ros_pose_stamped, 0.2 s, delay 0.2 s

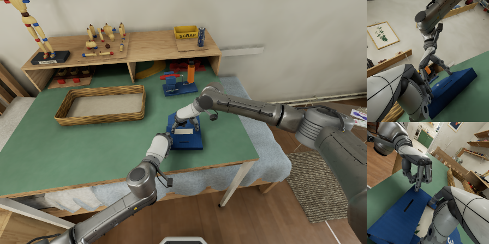R 605 -6 37, 0 0 -100, -4 100 0, 66, tips 9 -6 133, 16 105 136, 6 48 80, -11 44 71. L 538 56 41, 64 -20 -74, -71 21 -67, 0, tips 22 -48 87, 20 -46 132, 6 -47 80, -11 -43 72. Base. Head 0 49. Camera 132 0 641, 66 0 -75, 0 -100 0
right_pose: {position: {x: 0.6049, y: -0.0062, z: 0.0371}, orientation: {x: 0.019, y: -1.000, z: 0.002, w: 0.000}}
right_gripper: {position: 0.0662}
right_thumb: {thumb_x: 0.0094, thumb_y: -0.0061, thumb_z: 0.1332}
right_index: {index_x: 0.0165, index_y: 0.1051, index_z: 0.1359}
right_middle: {middle_x: 0.0062, middle_y: 0.0475, middle_z: 0.0803}
right_ring: {ring_x: -0.0109, ring_y: 0.0437, ring_z: 0.0714}
left_pose: {position: {x: 0.5382, y: 0.0556, z: 0.0407}, orientation: {x: -0.555, y: 0.749, z: -0.291, w: 0.212}}
left_gripper: {position: 0.0000}
left_thumb: {thumb_x: 0.0225, thumb_y: -0.0476, thumb_z: 0.0868}
left_index: {index_x: 0.0196, index_y: -0.0460, index_z: 0.1321}
left_middle: {middle_x: 0.0064, middle_y: -0.0473, middle_z: 0.0802}
left_ring: {ring_x: -0.0108, ring_y: -0.0435, ring_z: 0.0717}
base: {forward: 0.0000, left: 0.0000, turn_left: 0.000}
head: {pan: 0.000, tilt: 0.852}

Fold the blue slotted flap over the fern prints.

right_pose: {position: {x: 0.6324, y: -0.0062, z: 0.0624}, orientation: {x: 0.009, y: -1.000, z: -0.004, w: -0.017}}
right_gripper: {position: 0.0527}
right_thumb: {thumb_x: 0.0115, thumb_y: 0.0050, thumb_z: 0.1336}
right_index: {index_x: 0.0162, index_y: 0.0967, index_z: 0.1350}
right_ring: {ring_x: -0.0109, ring_y: 0.0439, ring_z: 0.0716}
left_pose: {position: {x: 0.5379, y: 0.0560, z: 0.0364}, orientation: {x: -0.556, y: 0.750, z: -0.288, w: 0.212}}
left_thumb: {thumb_x: 0.0226, thumb_y: -0.0483, thumb_z: 0.0868}
left_index: {index_x: 0.0214, index_y: -0.0391, index_z: 0.1284}
left_middle: {middle_x: 0.0064, middle_y: -0.0473, middle_z: 0.0801}
